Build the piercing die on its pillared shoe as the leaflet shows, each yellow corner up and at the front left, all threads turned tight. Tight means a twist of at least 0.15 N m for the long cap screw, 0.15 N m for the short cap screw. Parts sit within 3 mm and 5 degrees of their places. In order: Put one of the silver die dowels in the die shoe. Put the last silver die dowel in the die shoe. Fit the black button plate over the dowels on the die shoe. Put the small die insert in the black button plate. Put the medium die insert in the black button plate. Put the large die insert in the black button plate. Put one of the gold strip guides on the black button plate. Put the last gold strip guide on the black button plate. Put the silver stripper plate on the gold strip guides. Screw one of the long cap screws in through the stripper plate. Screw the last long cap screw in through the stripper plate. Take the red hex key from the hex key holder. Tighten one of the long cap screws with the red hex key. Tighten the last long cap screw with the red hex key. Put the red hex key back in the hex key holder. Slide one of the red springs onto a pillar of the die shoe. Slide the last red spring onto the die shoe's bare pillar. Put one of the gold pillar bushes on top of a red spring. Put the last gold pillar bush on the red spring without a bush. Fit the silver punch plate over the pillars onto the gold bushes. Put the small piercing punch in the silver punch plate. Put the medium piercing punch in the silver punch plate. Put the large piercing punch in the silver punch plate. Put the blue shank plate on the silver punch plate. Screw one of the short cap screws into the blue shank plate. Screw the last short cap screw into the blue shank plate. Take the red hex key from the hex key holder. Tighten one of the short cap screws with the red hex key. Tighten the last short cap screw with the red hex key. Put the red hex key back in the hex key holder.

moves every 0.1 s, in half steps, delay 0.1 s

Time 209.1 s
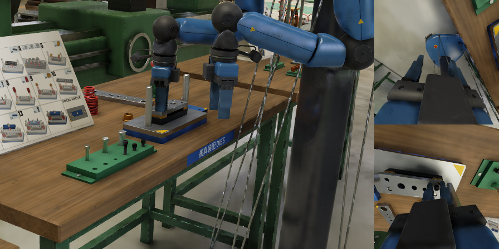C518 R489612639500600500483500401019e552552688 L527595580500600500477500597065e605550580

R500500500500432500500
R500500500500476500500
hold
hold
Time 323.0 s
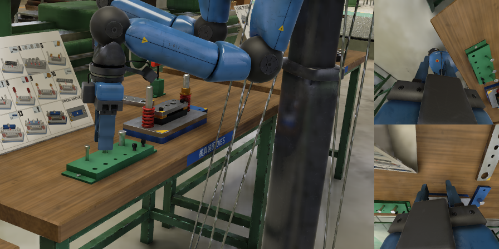C518 R446599668500600500527500596045e521553643 L465594510497600499470500596037e542551536

R500524500e500524500 L500524500e500524500
R500534500e500534500 L500534500e500534500
R500532500e500534500 L500532500e500534500
R500520500e500524500 L500520500e500524500
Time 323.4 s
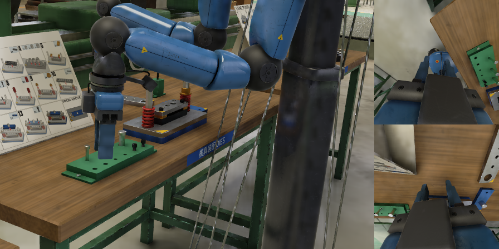C518 R446604668500600500527500596045e521557643 L465600510497600499470500596037e542556536

hold
hold
hold
hold
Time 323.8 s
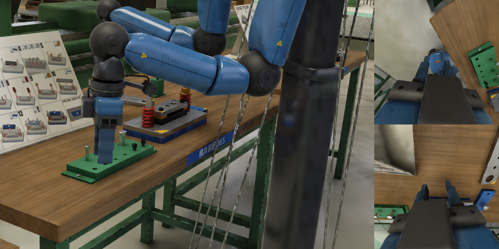C518 R446606668500600500527500596045e520560643 L465602510497600499470500596037e542559536

R488502512500504500500
R472504528500508500500
R454506547500514500500
R437506563500520500500
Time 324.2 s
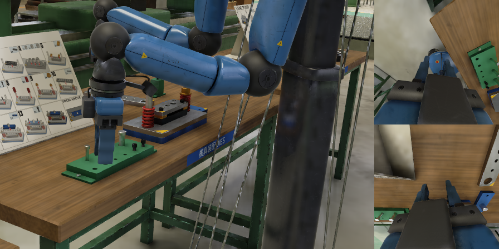C518 R442606672500600500531500595045e517560644 L466602510497600499470500596037e542559536

R426508575500522500500
R420510581500524500500
R419510582500524500500
R420510581502524501500
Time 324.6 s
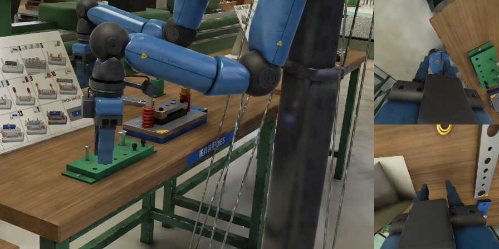C518 R425609689500600499547501588045e499557653 L465602510497600499470500596037e542559536

R425514576502524501500
R433518567502522501500
R447528555502518501500
R460536541502514501500
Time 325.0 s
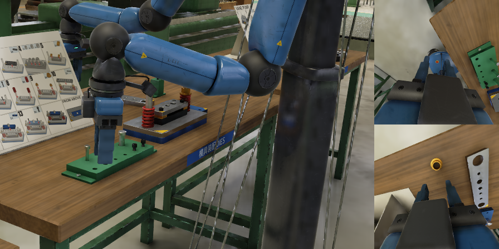C518 R409613705501600499562500579045e480547665 L465602510497600499470500596037e542559536

R475538527
R487536513
R495526504
R497514501
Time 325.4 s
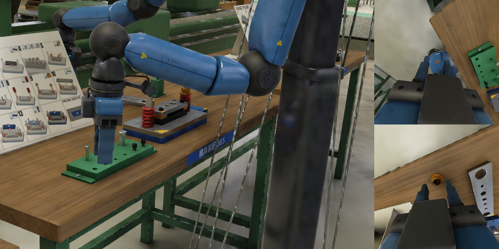C518 R404621710501600500565500576045e471539672 L465602510497600499470500596037e542559536

hold
R501502498
hold
R500500500500502500500
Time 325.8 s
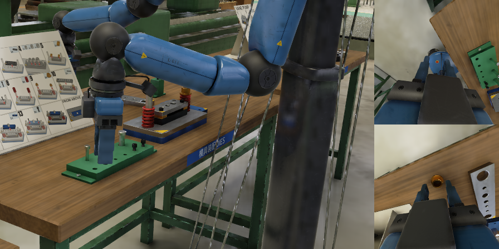C518 R404622710500600500565500576045e470539672 L465602510497600499470500596037e542559536

hold
R500500500500500500500
hold
R501510503
R501520503
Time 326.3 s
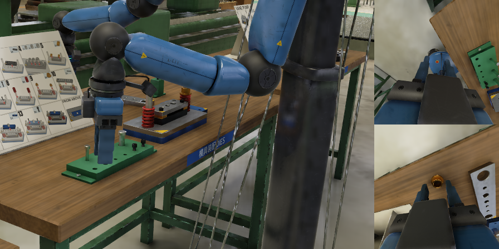C518 R404622710500600500566500575045e470538672 L465602510497600499470500596037e542559536

R501524503
R500524500
R500518500
R500512500
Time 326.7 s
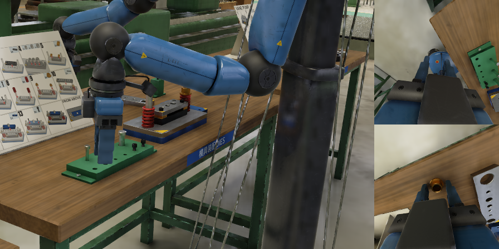C518 R404627710500600500566500575045e467535674 L465602510497600499470500596037e542559536

hold
hold
hold
R501500498500500500460
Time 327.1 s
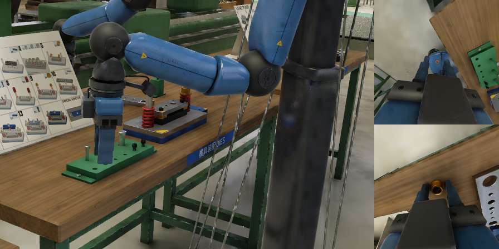C518 R404629710500600500566500575045e466534675 L465602510497600499470500596037e542559536

R500500500500500500460
R500500500500500500460
R500498500500500500463
hold
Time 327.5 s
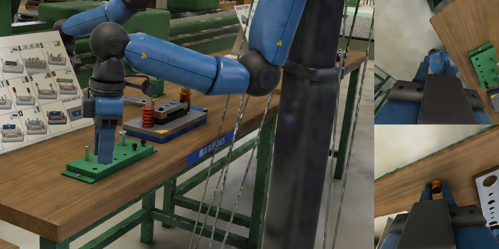C518 R404629710500600500566500575027e466534675 L465602510497600499470500596037e542559536

hold
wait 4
R500488500
R500474500
R505462496
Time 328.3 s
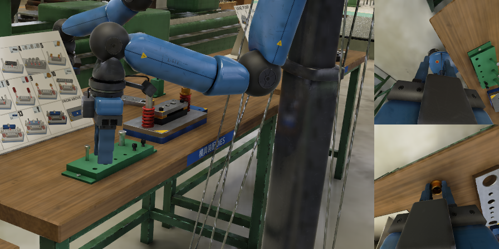C518 R404628710500600500566500575027e467535674 L465602510497600499470500596037e542559536

R511452490500498500500
R521454480500496500500
R532462470500494500500
R543468458500492500500
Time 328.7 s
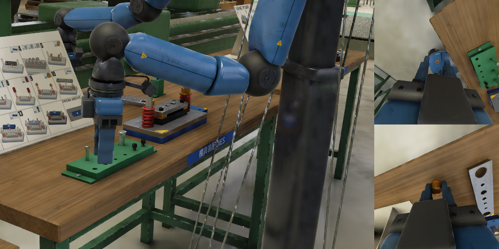C518 R406619708500600500565500576027e475543669 L465602510497600499470500596037e542559536

R552470447498492499500
R564470435498490499500
R570470428498486499500
R576470422500486500500
